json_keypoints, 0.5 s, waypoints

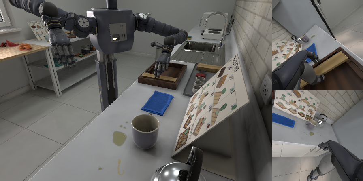R 388 -412 1125, 0 0 -100, 100 0 0, 96, tips 15 -12 123, 21 106 124, 4 106 125, -13 107 122, -28 104 102. L 450 81 960, 9 -15 -98, -50 85 -18, 47, tips 14 -15 125, 24 -78 125, 6 -78 126, -10 -41 66, -22 -40 59. Base. Camera 1137 -576 1364, -71 51 -48, 58 82 0
{"right": {"points": [388.4, -411.9, 1244.5, 330.4, -411.9, 1124.5, 446.4, -411.9, 1124.5], "thumb": [14.9, -12.0, 123.1], "index": [21.1, 105.6, 124.2], "middle": [3.9, 106.3, 125.3], "ring": [-12.5, 106.7, 121.6], "little": [-28.2, 104.4, 102.2]}, "left": {"points": [439.5, 98.9, 1078.4, 433.5, 109.5, 954.4, 467.1, 52.2, 966.2], "thumb": [14.5, -15.5, 124.8], "index": [24.2, -78.1, 125.5], "middle": [6.3, -77.7, 125.7], "ring": [-9.8, -40.6, 65.6], "little": [-21.8, -39.5, 59.3]}, "base": [0.0, 0.0, 0.000]}

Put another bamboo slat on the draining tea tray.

{"right": {"points": [388.2, -411.6, 1244.7, 330.2, -411.6, 1124.7, 446.2, -411.6, 1124.7]}, "left": {"points": [438.3, 100.5, 1087.3, 432.3, 111.0, 963.3, 465.7, 53.9, 975.0], "thumb": [14.6, -15.6, 124.8], "index": [24.1, -77.3, 125.6], "middle": [6.3, -78.2, 125.6], "ring": [-9.8, -40.6, 64.9], "little": [-21.6, -39.5, 59.5]}, "base": [0.2, 0.0, -0.001]}
